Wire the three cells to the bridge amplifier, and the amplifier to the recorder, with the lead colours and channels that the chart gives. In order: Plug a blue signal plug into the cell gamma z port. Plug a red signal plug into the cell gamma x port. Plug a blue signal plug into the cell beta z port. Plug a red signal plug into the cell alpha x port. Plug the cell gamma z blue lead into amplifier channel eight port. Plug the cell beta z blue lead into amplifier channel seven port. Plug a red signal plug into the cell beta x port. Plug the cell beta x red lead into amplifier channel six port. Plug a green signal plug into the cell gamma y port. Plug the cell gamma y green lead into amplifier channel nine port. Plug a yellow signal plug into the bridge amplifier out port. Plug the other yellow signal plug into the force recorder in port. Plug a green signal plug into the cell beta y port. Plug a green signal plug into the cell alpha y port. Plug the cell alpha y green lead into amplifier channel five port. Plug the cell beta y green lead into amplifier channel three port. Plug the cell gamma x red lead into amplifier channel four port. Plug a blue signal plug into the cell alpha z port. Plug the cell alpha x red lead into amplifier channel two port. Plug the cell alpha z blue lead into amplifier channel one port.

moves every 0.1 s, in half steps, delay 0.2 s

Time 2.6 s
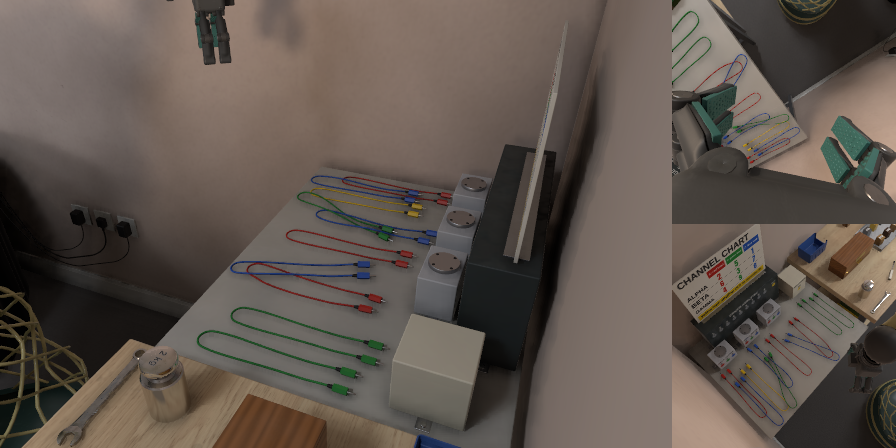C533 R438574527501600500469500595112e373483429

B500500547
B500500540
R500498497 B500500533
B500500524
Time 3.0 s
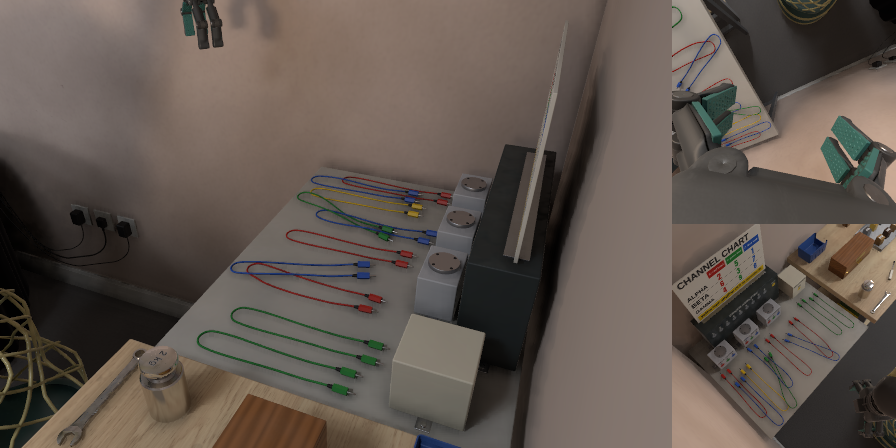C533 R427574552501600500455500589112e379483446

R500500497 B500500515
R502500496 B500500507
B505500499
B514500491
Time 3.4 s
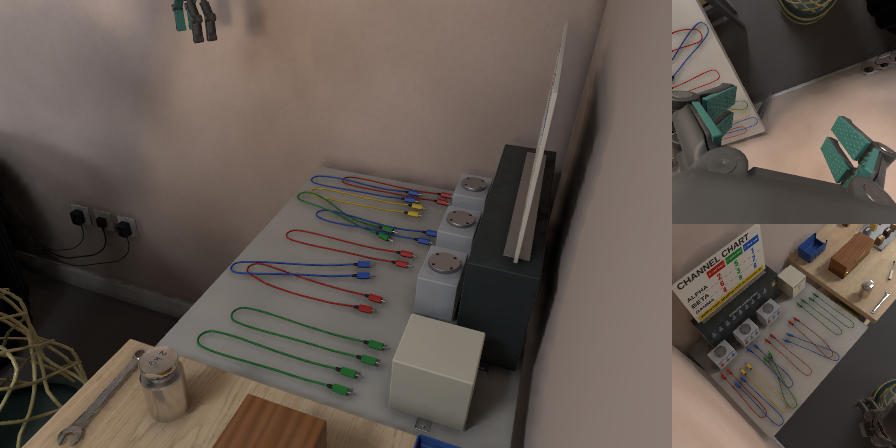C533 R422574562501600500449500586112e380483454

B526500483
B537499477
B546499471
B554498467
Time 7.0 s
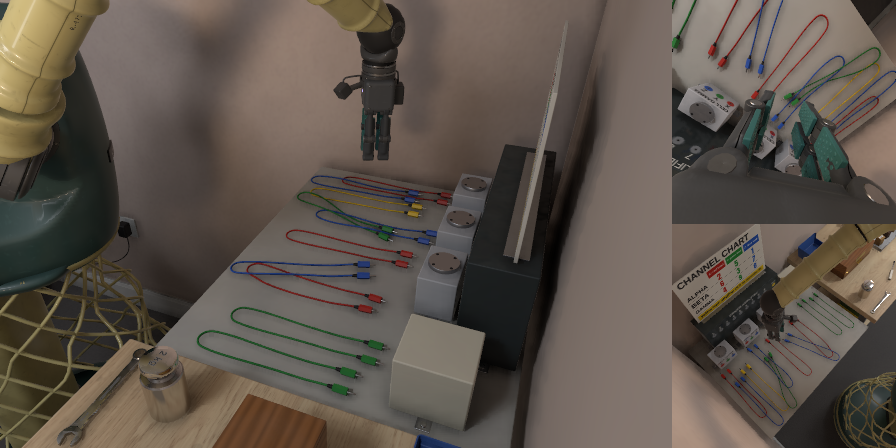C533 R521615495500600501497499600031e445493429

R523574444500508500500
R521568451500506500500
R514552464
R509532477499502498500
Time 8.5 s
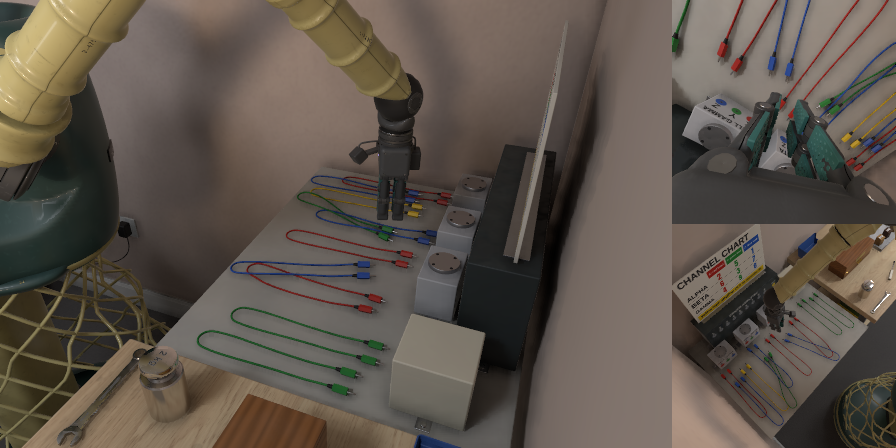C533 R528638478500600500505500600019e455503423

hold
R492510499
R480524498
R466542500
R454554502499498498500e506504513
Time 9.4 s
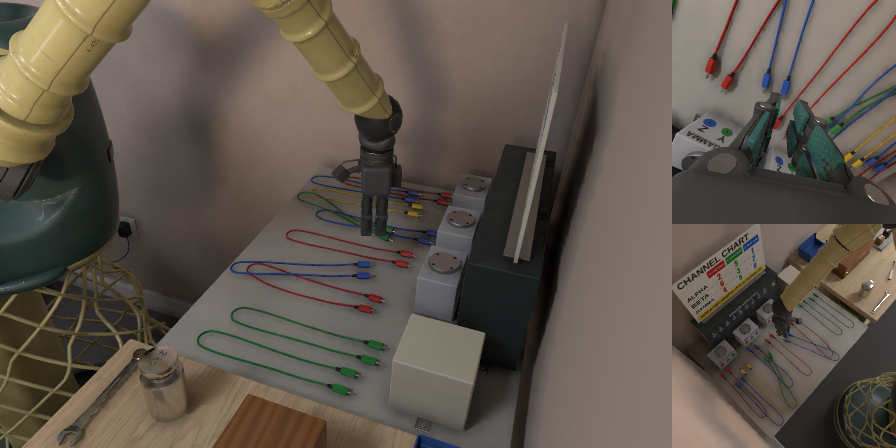C533 R519650478500600499504501600019e456504426

R486564502
R494548500
R497532500e518522503
R500522500e514518498
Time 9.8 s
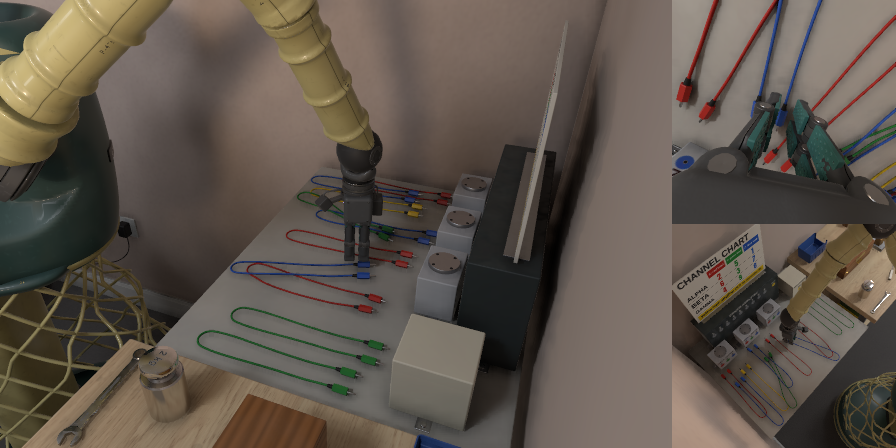C533 R512665478500600499504501600019e461508434

R500512500e507508502
Re501502502
hold
hold
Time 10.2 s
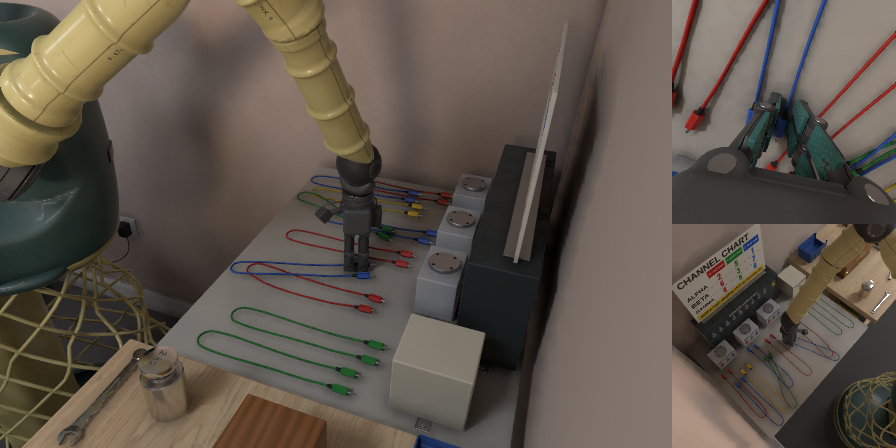C533 R512671478500600499504501600019e464512435

R500500500500500500481
hold
hold
hold
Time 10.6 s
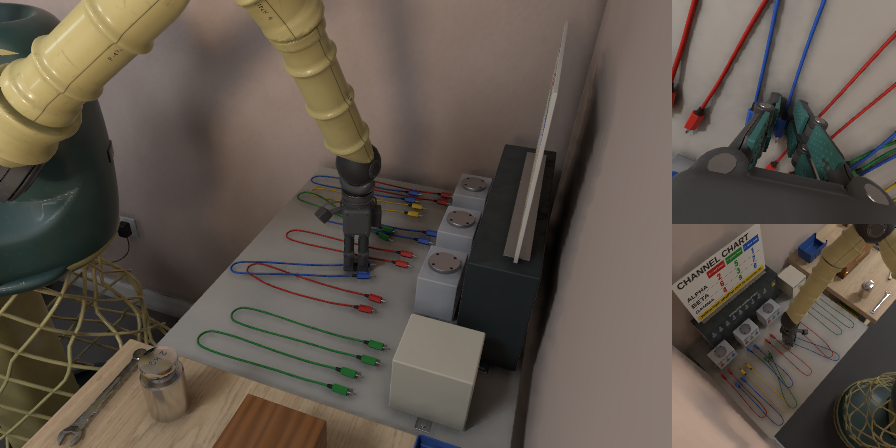C533 R512671478500600499504500600013e464512435

hold
hold
R500482500
R502462496
R507446481500502500500
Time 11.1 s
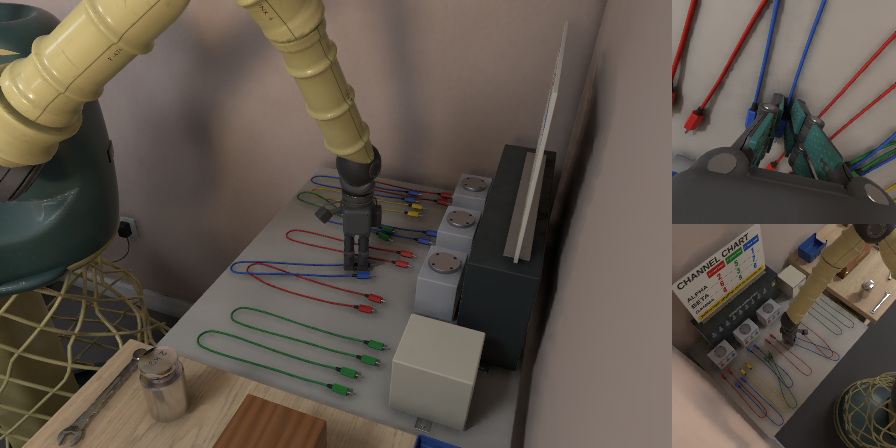C533 R512670478500600499504501600013e464512435

R513444466500508500500
R521460451501520502500
R526480441500530500500
R531492429500534500500
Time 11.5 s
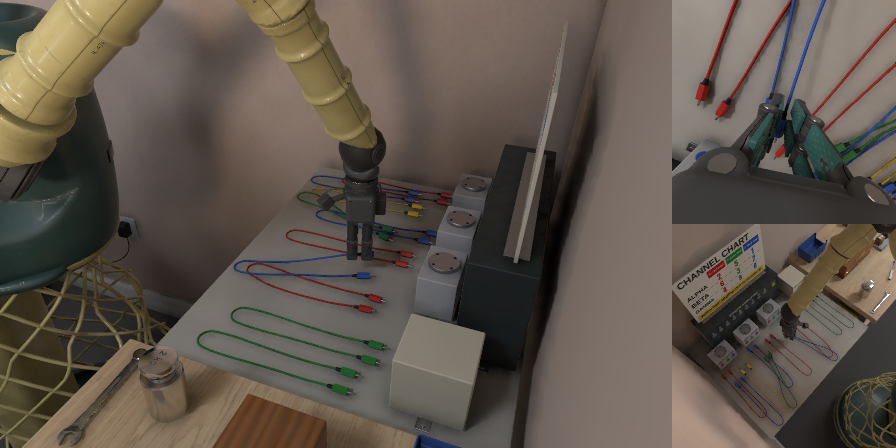C533 R514660473501600500508500600013e459507428

R536498425500534500500e497506463
R536508432498528501500e505516466
R537518445497520500500e514522480
R532524467499510498500e518522490
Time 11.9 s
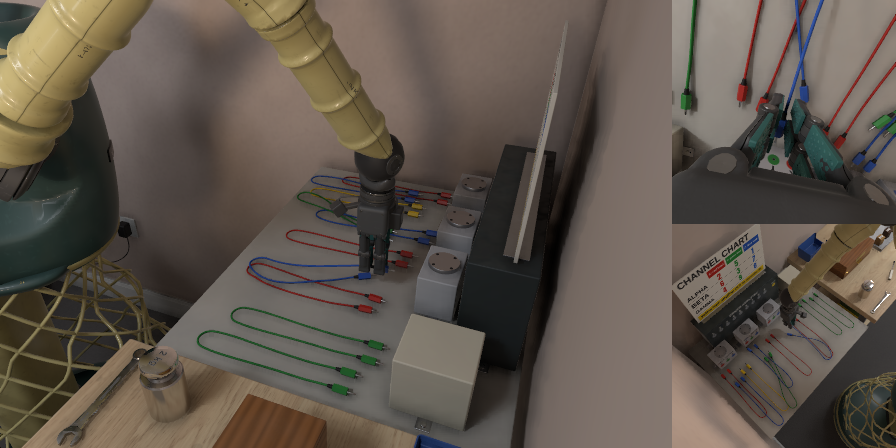C533 R520658458500600501532499595013e456506420

R525520484
R512514492
hold
hold
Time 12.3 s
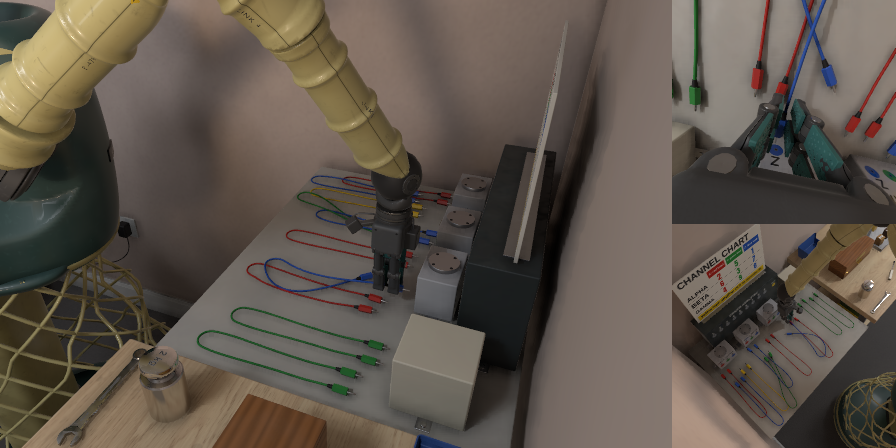C533 R527663451500600500538500592013e460511416

hold
hold
hold
R501498502
R505498503
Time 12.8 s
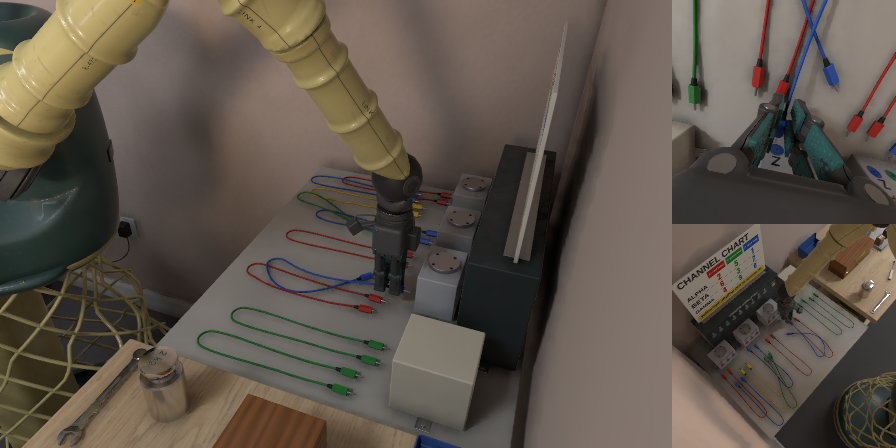C533 R527663451501600500538500592013e460512416

R508500503
R510500502
R511500501
R510500499
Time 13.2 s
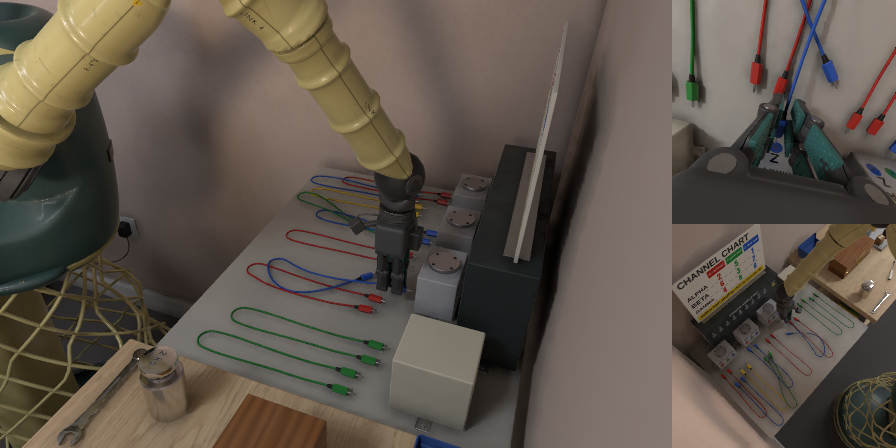C533 R528663451501600500538500592013e461512417

R510500499
R509498498
R510498497
R510498497
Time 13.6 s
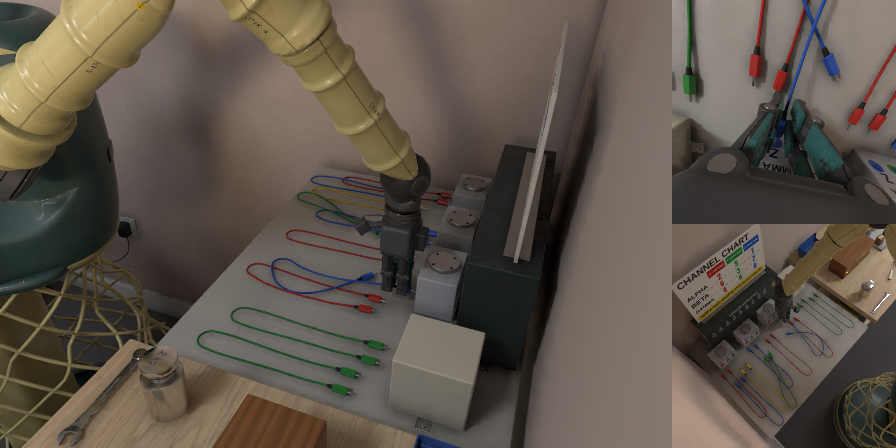C533 R531663451500600500538500592013e462513416

R513498497
R515498495
R515498495
R516498494
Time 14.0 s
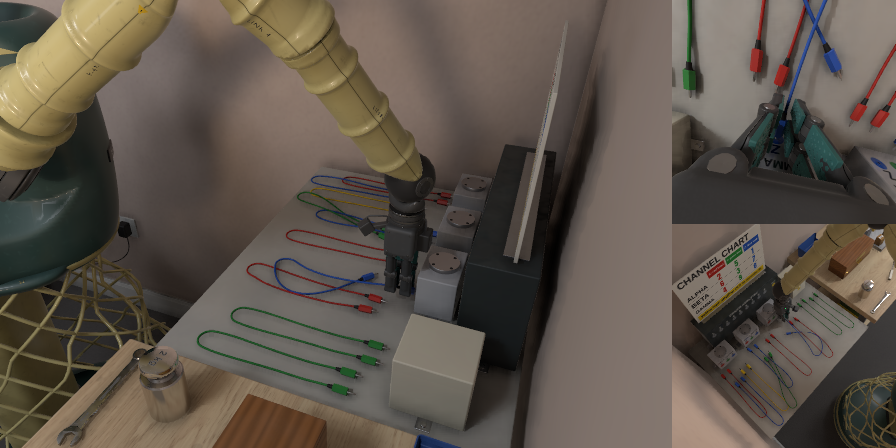C533 R532663450500600500538500592013e462514416

R518498493
hold
hold
R504498499
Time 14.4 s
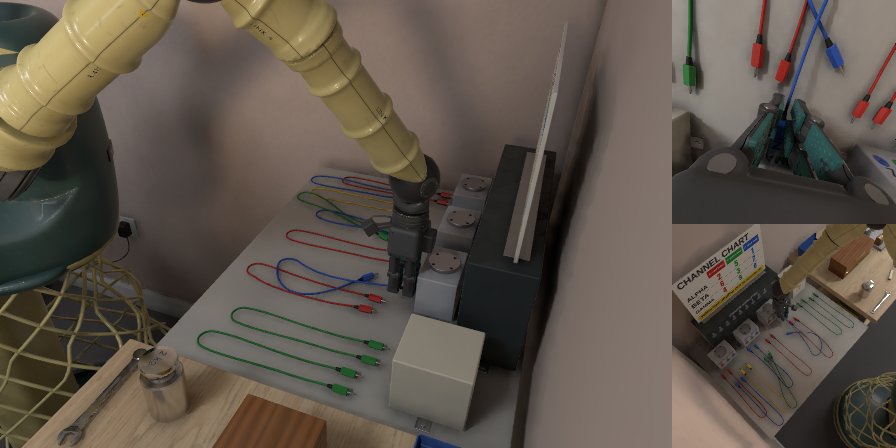C533 R533663450499600500538500592013e463515415

R500498500
R498498501
hold
hold
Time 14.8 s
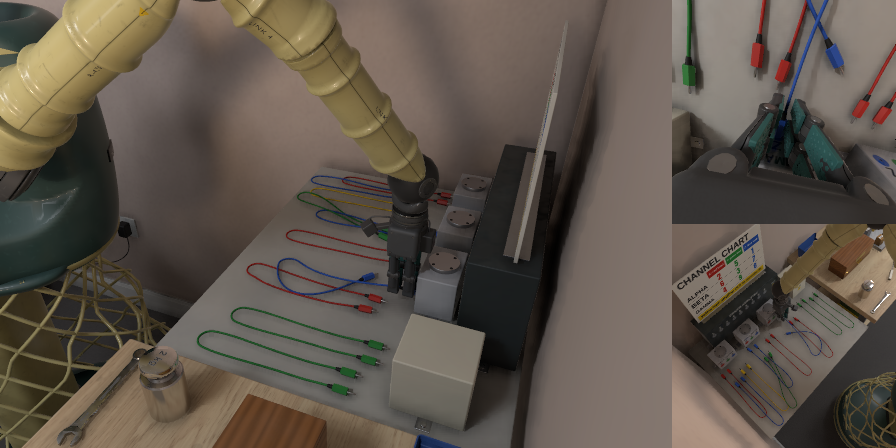C533 R533663450500600500538500592013e462515415

hold
R498498501500500500510
R498498501500500500507
hold
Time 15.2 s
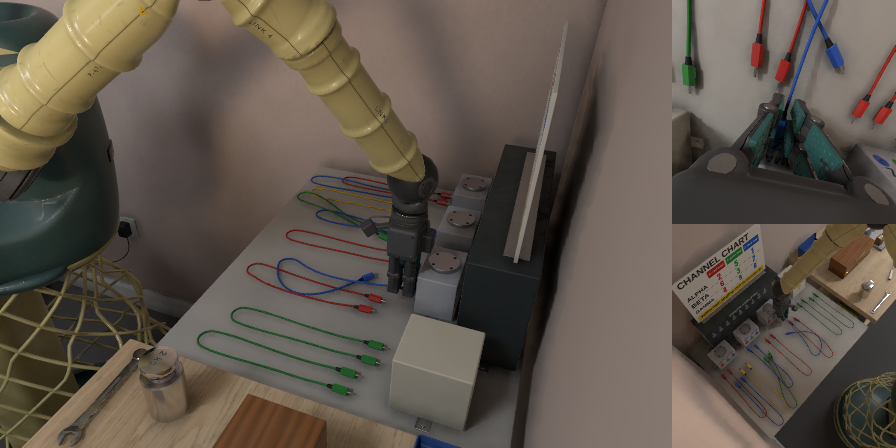C533 R533663450500600500538500592013e462515416

hold
hold
R500488500
R500470500
R498442501e473472487
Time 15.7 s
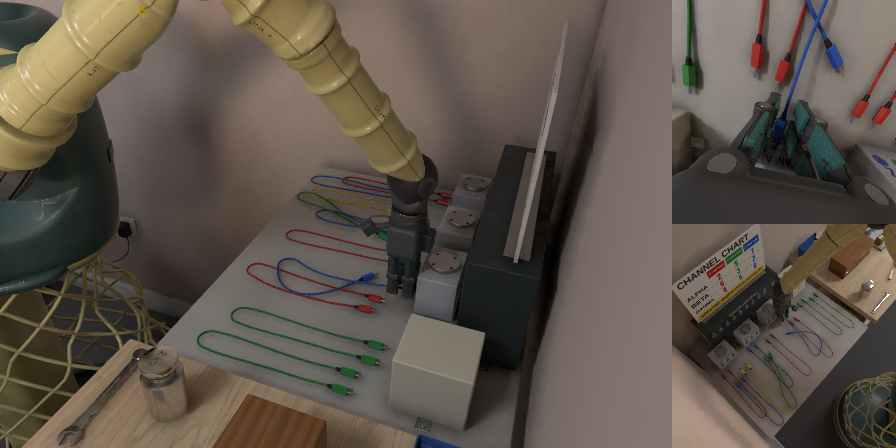C533 R533663450500600500538500592020e462514416

R500420503e462464483
R508422525e472468501
R517440554e491480526
R528468579e513496552
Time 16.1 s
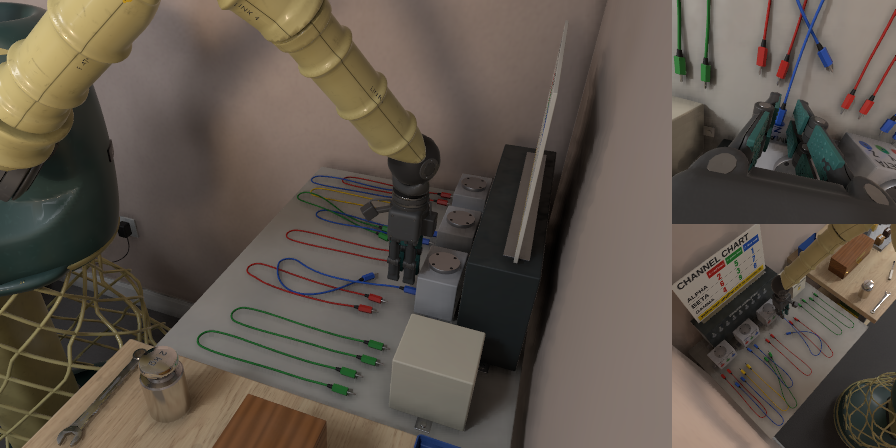C533 R533652450501600500538500592020e457509413

R533494593e528512566
R531506595e533520566
R530506587e529520562
R524504571e523516549
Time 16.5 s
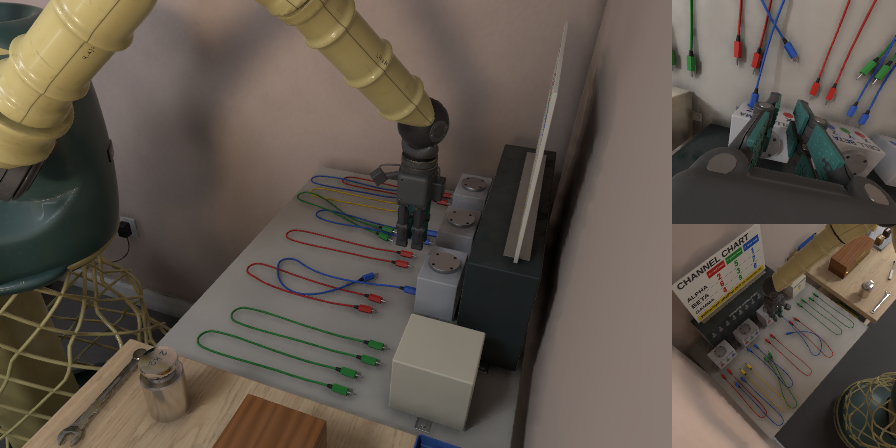C533 R539644467500600500538500592020e460509426

R516504549e516514534
R509500526e507506518
R502500509e501502504
Re500500497
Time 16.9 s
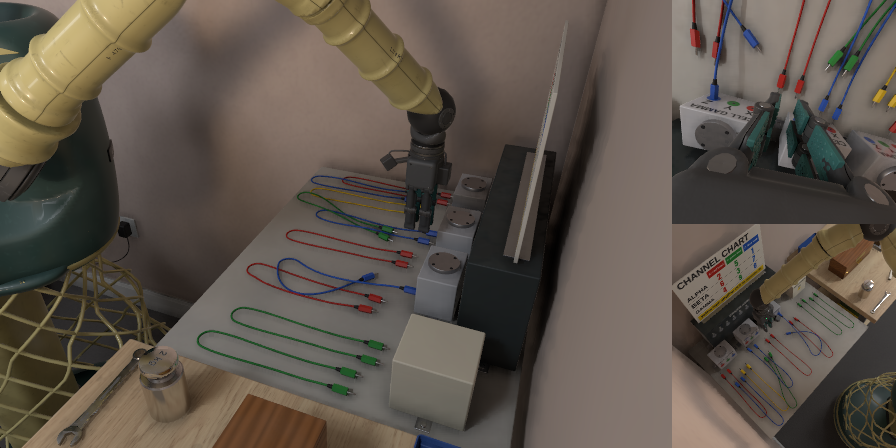C533 R544645480500600500538500592020e464511434

hold
hold
R494508505
R486518512
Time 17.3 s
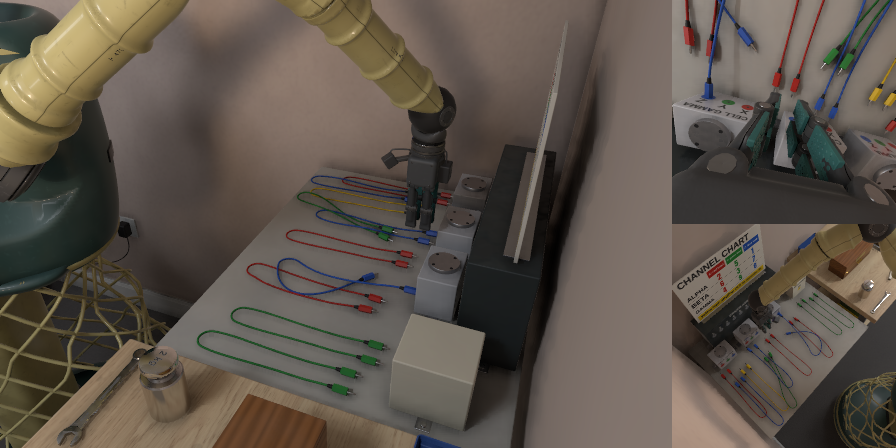C533 R544645481500600500538500592020e464511434

R477536522
R466550531
R466566531e516518534
R473574523e522528531
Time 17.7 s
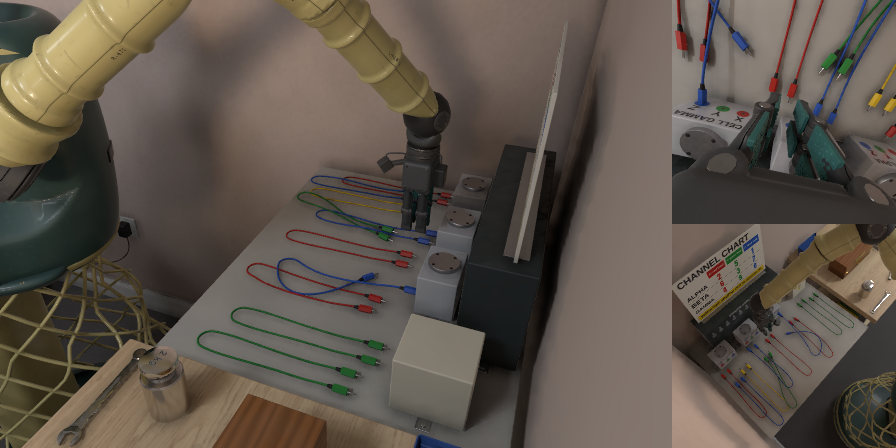C533 R541651484500600500538500592020e465513439

R483570514e524532525
R494556505e521528516
R498540501e516522510
R497526500e511516507
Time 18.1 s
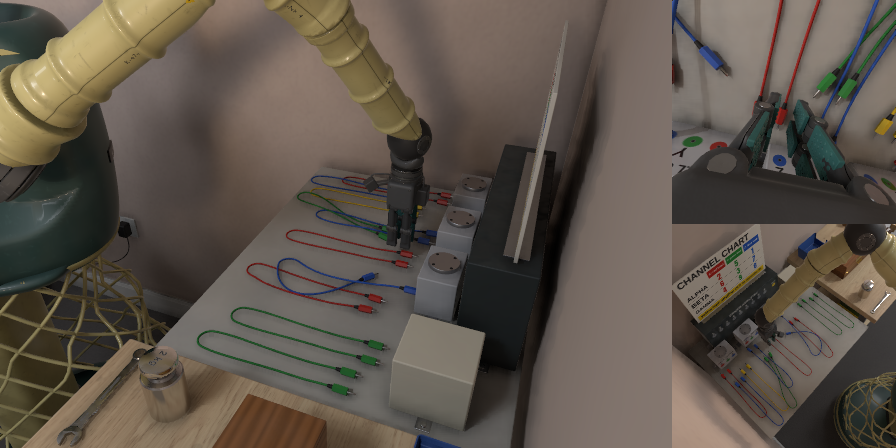C533 R536664489500600500538500592020e469518444

R500514500e504508502
R500504500e503504500
hold
hold
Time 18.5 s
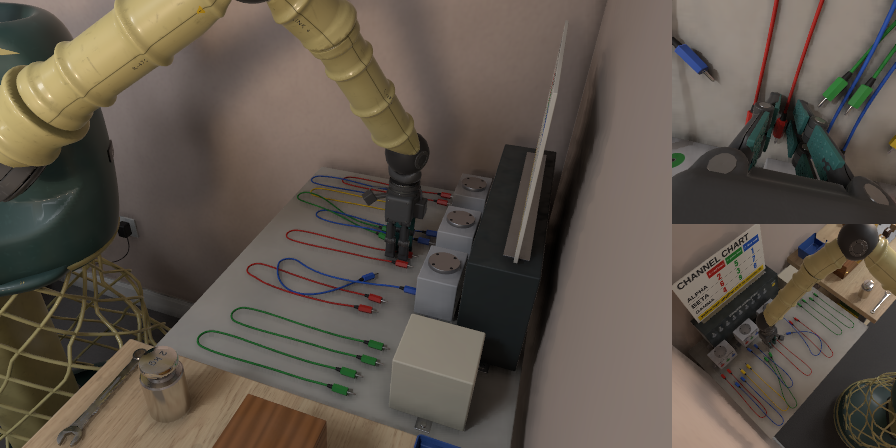C533 R536671489500600500538500592020e472521446

R500500500500500500480
hold
hold
hold
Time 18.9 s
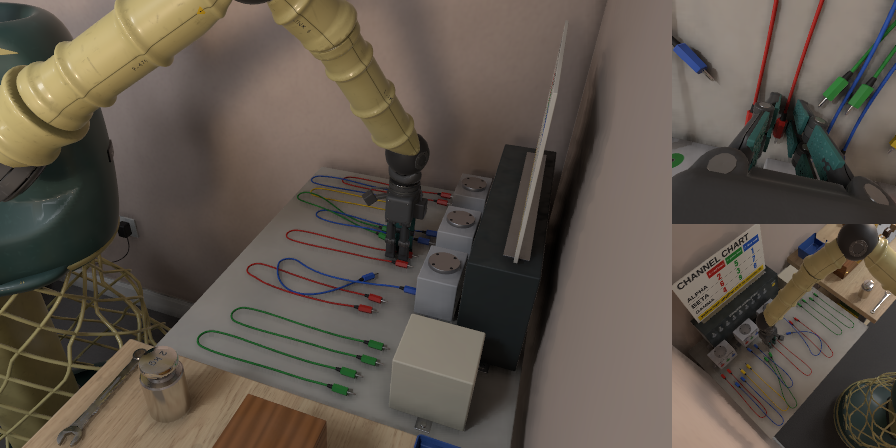C533 R536671489500600500538500592013e472521445

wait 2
R498484501
R499468498
R494448487
R487440469
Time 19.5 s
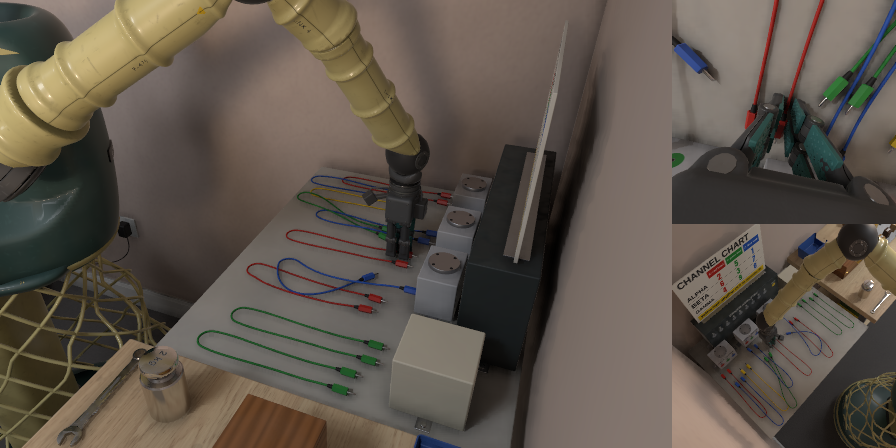C533 R536669489500600500538500592013e471519445

R479454444e469462448
R473478426e474474438
R485502424e487490445
R498516433e499504459
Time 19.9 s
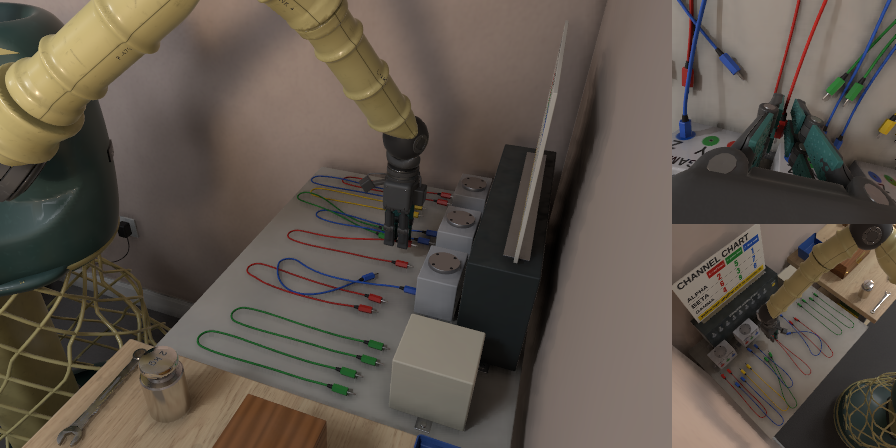C533 R533659480501600500538499592013e464512435

R509524458e509516477
R514522480e512518492
R510512494499500498500e508510501
hold
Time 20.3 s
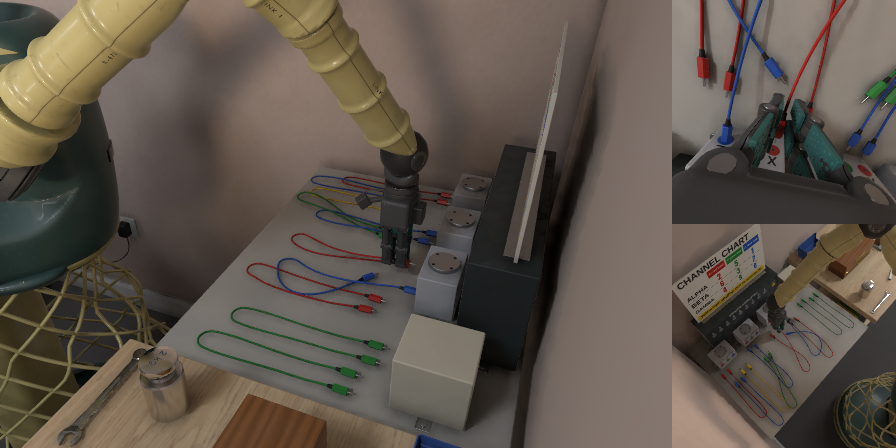C533 R532661469500600501538499592013e464513429

hold
hold
R501500502
R504500502
